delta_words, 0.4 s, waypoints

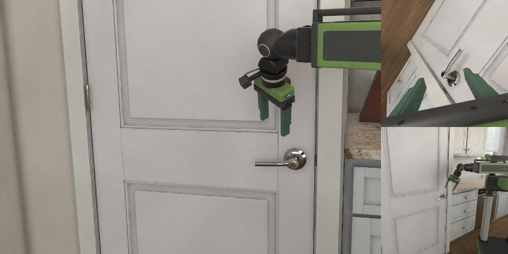R 222 276 1361, 10 86 50, -53 -38 76, 76. Camera 1305, -1 20 98, 100 3 0

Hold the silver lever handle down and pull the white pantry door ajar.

R right 9 up 22 away 25 tipaway 11 cw 18 tipleft 10 close 6
